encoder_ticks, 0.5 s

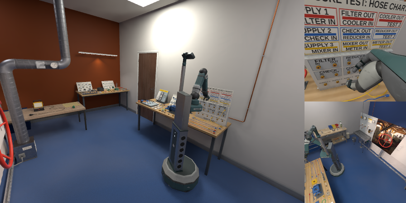R joints -33 19 134 -22 50, 465 308 1183, 3 58 -82, 100 -8 -1, 14, tips 15 27 124, 16 68 126, 7 44 74. Torso joints 855. Base. Camera -882 -1442 1711, 24 93 -28, 97 -23 5
1670,2266,3576,1797,2618,14,15,27,124,16,68,126,7,44,74,855,0,0,2048

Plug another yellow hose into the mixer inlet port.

1646,2339,3551,1755,2607,15,15,27,124,15,68,125,7,44,74,855,0,0,2048
